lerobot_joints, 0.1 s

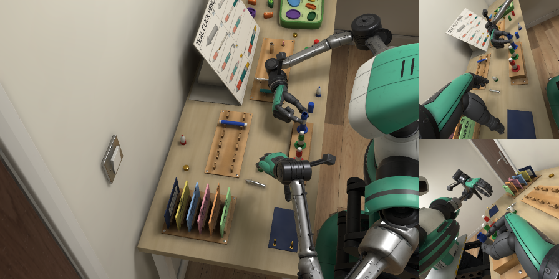R joints 73 77 -75 104 162 -83 -21, 351 -190 93, -85 50 -17, 51 86 0, 6, tips 15 31 124, 15 59 126, 7 45 64, -10 43 57, -21 42 52. L joints 91 65 -56 139 92 -72 14, 389 86 137, 0 0 -100, -49 87 0, 96, tips 15 12 123, 21 -106 124, 4 -106 125, -13 -107 122, -28 -104 102. Torso joints 128. Base. Camera 352 859 1298, 18 -60 -78, -98 -21 -6
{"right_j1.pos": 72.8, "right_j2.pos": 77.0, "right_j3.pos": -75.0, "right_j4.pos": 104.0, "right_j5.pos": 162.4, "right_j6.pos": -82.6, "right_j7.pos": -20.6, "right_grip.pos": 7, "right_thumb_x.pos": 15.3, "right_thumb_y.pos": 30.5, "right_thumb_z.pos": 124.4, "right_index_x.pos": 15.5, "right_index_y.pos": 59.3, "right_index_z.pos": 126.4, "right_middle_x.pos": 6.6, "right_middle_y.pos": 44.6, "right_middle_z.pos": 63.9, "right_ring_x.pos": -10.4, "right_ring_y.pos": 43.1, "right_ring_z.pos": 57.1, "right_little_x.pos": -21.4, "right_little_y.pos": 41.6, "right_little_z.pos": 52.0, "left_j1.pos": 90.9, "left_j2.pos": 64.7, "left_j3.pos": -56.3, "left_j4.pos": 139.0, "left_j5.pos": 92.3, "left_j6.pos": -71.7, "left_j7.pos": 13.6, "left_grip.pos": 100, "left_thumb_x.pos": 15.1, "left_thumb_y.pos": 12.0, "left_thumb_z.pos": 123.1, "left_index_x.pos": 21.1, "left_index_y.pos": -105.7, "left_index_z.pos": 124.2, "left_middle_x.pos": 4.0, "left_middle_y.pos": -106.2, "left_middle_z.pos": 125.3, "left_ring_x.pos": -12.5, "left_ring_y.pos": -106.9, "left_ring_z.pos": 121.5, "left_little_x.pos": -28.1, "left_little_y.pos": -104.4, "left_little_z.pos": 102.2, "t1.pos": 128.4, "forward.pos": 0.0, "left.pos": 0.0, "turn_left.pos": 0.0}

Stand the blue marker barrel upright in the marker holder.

{"right_j1.pos": 72.9, "right_j2.pos": 77.1, "right_j3.pos": -74.8, "right_j4.pos": 104.2, "right_j5.pos": 162.0, "right_j6.pos": -82.4, "right_j7.pos": -20.8, "right_grip.pos": 0, "right_thumb_x.pos": 15.8, "right_thumb_y.pos": 38.5, "right_thumb_z.pos": 122.4, "right_index_x.pos": 16.8, "right_index_y.pos": 50.7, "right_index_z.pos": 123.1, "right_middle_x.pos": 6.5, "right_middle_y.pos": 44.7, "right_middle_z.pos": 63.2, "right_ring_x.pos": -10.4, "right_ring_y.pos": 43.1, "right_ring_z.pos": 56.9, "right_little_x.pos": -21.3, "right_little_y.pos": 41.1, "right_little_z.pos": 51.6, "left_j1.pos": 90.9, "left_j2.pos": 64.7, "left_j3.pos": -56.3, "left_j4.pos": 139.0, "left_j5.pos": 92.3, "left_j6.pos": -71.7, "left_j7.pos": 13.6, "left_grip.pos": 100, "left_thumb_x.pos": 15.1, "left_thumb_y.pos": 12.0, "left_thumb_z.pos": 123.1, "left_index_x.pos": 21.1, "left_index_y.pos": -105.7, "left_index_z.pos": 124.2, "left_middle_x.pos": 4.0, "left_middle_y.pos": -106.2, "left_middle_z.pos": 125.3, "left_ring_x.pos": -12.5, "left_ring_y.pos": -106.9, "left_ring_z.pos": 121.5, "left_little_x.pos": -28.1, "left_little_y.pos": -104.4, "left_little_z.pos": 102.2, "t1.pos": 128.4, "forward.pos": 0.0, "left.pos": 0.0, "turn_left.pos": 0.0}
